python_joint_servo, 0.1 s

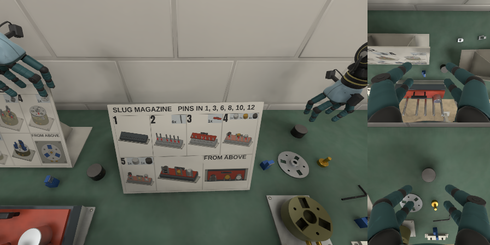R joints 109 65 -114 69 -80 87 -88, 509 -492 143, -1 0 -100, 1 -100 0, 62, tips 18 -39 131, 19 39 131, -19 39 131, -19 -39 131. L joints 110 67 -87 85 -84 112 -71, 473 412 290, 1 0 -100, 0 -100 0, 64, tips 18 40 131, 19 -40 131, -19 -40 131, -19 40 131. Torso joints 737. Base. Head 0 50. Camera 131 0 552, 64 0 -77, 0 -100 0
right.servo_j([1.904, 1.142, -1.994, 1.212, -1.402, 1.514, -1.543])
right.gripper.move(0.062)
right.move_thumb(0.018, -0.039, 0.131)
right.move_index(0.019, 0.039, 0.131)
right.move_middle(-0.019, 0.039, 0.131)
right.move_ring(-0.019, -0.039, 0.131)
left.servo_j([1.924, 1.169, -1.513, 1.478, -1.466, 1.955, -1.242])
left.gripper.move(0.064)
left.move_thumb(0.018, 0.040, 0.131)
left.move_index(0.019, -0.040, 0.131)
left.move_middle(-0.019, -0.040, 0.131)
left.move_ring(-0.019, 0.040, 0.131)
torso.move(0.737)
base.move(0.000, 0.000, 0.000)
head.move(0.000, 0.872)

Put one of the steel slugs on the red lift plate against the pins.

right.servo_j([1.827, 1.156, -2.003, 1.233, -1.406, 1.420, -1.537])
right.move_thumb(0.019, -0.039, 0.131)
right.move_ring(-0.019, -0.038, 0.131)
left.servo_j([1.924, 1.170, -1.513, 1.479, -1.467, 1.955, -1.242])
left.move_ring(-0.019, 0.041, 0.131)
